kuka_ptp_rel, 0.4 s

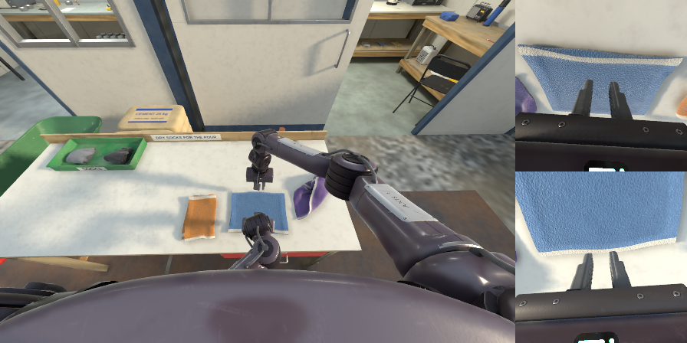R joints 65 1 -87 44 -73 -19 133, 535 -10 903, 0 0 -100, 4 100 0, 22. L joints -8 -2 -53 99 72 -66 -24, 358 -3 900, 34 -1 -94, 4 100 1, 22. Torso joints 894. Base. Head 0 54. Camera 129 0 1595, 58 0 -81, 0 -100 0

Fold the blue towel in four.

R: PTP_REL {A1 -0.78, A2 0.28, A3 -0.50, A4 1.01, A5 1.84, A6 -1.32, A7 0.35}
R: GRIP(52.3)
L: PTP_REL {A1 -0.91, A2 -0.29, A3 1.32, A4 -0.71, A5 -2.97, A6 0.97, A7 1.70}
L: GRIP(52.2)
